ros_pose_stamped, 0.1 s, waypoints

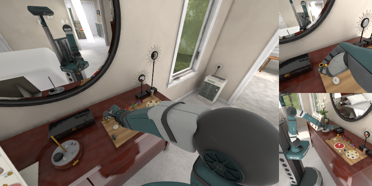R 442 380 184, 5 75 -66, 100 -7 0, 4, tips 15 33 124, 16 58 125, 7 45 63. Base. Camera 27 173 675, 80 0 -60, 0 -100 0
pose: {position: {x: 0.4422, y: 0.3799, z: 0.1838}, orientation: {x: -0.665, y: -0.622, z: -0.304, w: 0.281}}
gripper: {position: 0.0035}
thumb: {thumb_x: 0.0152, thumb_y: 0.0329, thumb_z: 0.1243}
index: {index_x: 0.0158, index_y: 0.0580, index_z: 0.1255}
middle: {middle_x: 0.0067, middle_y: 0.0447, middle_z: 0.0625}
base: {forward: 0.0000, left: 0.0000, turn_left: 0.000}

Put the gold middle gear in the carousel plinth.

pose: {position: {x: 0.4045, y: 0.4379, z: 0.2026}, orientation: {x: -0.626, y: -0.661, z: -0.286, w: 0.299}}
gripper: {position: 0.0000}
thumb: {thumb_x: 0.0163, thumb_y: 0.0426, thumb_z: 0.1216}
index: {index_x: 0.0170, index_y: 0.0481, index_z: 0.1223}
base: {forward: 0.0003, left: 0.0000, turn_left: 0.001}
